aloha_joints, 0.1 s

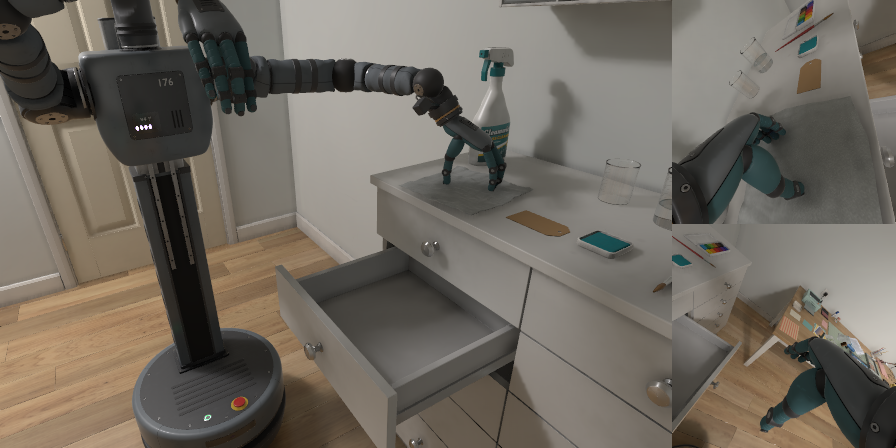R joints 122 6 -83 83 -96 96 -104, 445 66 1097, 0 0 -100, 100 0 0, 96, tips 15 -12 123, 21 106 124, 4 106 125, -13 107 122, -28 104 102. L joints 53 85 -52 80 68 -58 32, 451 549 869, 0 1 -100, -84 -54 -1, 79, tips 15 0 124, 21 -94 125, 4 -95 125, -12 -95 122, -28 -96 107. Torso joints 638. Camera 1058 -113 1196, -79 43 -44, 50 87 -3
[0.926, 1.480, -0.904, 1.389, 1.181, -1.009, 0.556, 0.82, 0.015, 0.000, 0.124, 0.021, -0.094, 0.125, 0.004, -0.095, 0.125, -0.012, -0.095, 0.122, -0.028, -0.096, 0.107, 2.134, 0.108, -1.442, 1.447, -1.669, 1.678, -1.810, 1.00, 0.015, -0.012, 0.123, 0.021, 0.106, 0.124, 0.004, 0.106, 0.125, -0.013, 0.107, 0.122, -0.028, 0.104, 0.102, 0.638]

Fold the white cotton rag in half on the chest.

[0.901, 1.479, -0.916, 1.386, 1.179, -0.973, 0.569, 0.72, 0.015, -0.003, 0.124, 0.021, -0.093, 0.125, 0.004, -0.094, 0.125, -0.013, -0.094, 0.122, -0.028, -0.095, 0.107, 2.133, 0.106, -1.443, 1.444, -1.670, 1.678, -1.812, 1.00, 0.015, -0.012, 0.123, 0.021, 0.106, 0.124, 0.004, 0.106, 0.125, -0.013, 0.107, 0.122, -0.028, 0.104, 0.102, 0.638]
